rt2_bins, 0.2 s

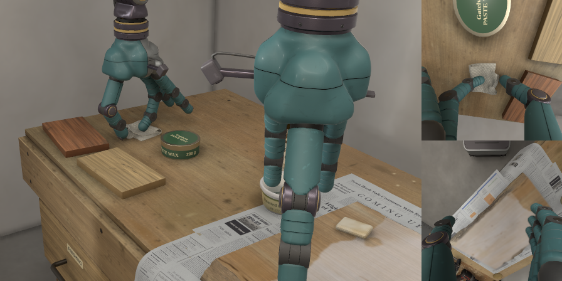R 751 58 234, 0 0 -100, 0 100 0, 202, tips 0 -119 232, 37 116 235, 0 116 235, -37 116 235. L 326 765 29, -1 0 -100, -55 -84 0, 40, tips 0 36 231, 37 -164 207, 0 -32 233, -37 -164 207. Camera 740 -569 598, -14 90 -40, 99 17 3

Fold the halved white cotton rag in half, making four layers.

0 128 128 128 128 128 128 0 128 128 128 128 128 128 128 128 128 128 128 128 129 130 128 128 128 128 208 128 125 127 128 129 128 128 131 127 128 129 129
